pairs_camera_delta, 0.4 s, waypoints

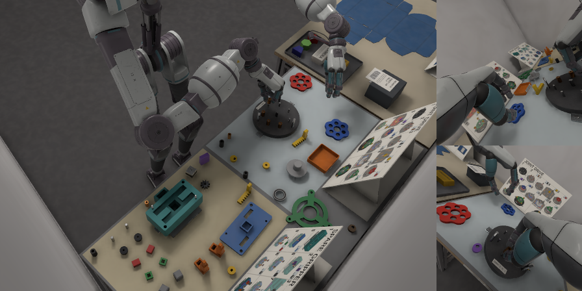R 203 -186 1722, 1 57 82, 87 40 -28, 0, tips 21 44 153, 24 73 155, 9 56 78. L 434 -213 1697, -4 88 47, 0 -47 88, 30, tips 21 -33 153, 30 -83 155, 6 -83 155. Base. Camera 2249, 3 -56 -83

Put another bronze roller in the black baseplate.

R: position x=-2 y=+6 z=+5 thumb thumb_x=+1 thumb_y=+8 thumb_z=-2 index index_x=+1 index_y=-7 index_z=-2 middle middle_x=+0 middle_y=+0 middle_z=+0 | L: position x=+0 y=+0 z=+0 grip=+1 thumb thumb_x=+0 thumb_y=+1 thumb_z=+0 index index_x=+0 index_y=+0 index_z=+0 middle middle_x=+0 middle_y=+0 middle_z=+0 | base forward=+0 left=+0 turn_left=+0.0
